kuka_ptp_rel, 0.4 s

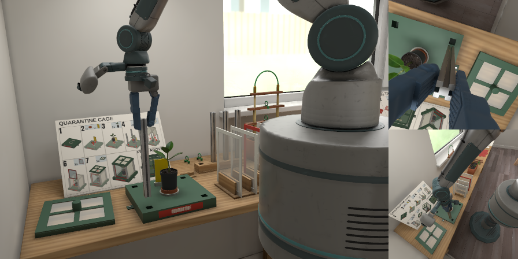R joints -62 37 105 -1 38 38, 283 481 293, 1 1 -100, -42 91 0, 19. Torso joints 344. Base. Camera -646 294 477, 98 3 -21, 2 -100 -3

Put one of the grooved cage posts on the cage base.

PTP_REL {A1 -0.47, A2 1.57, A3 1.25, A4 0.01, A5 -2.83, A6 0.47}
GRIP(0.0)
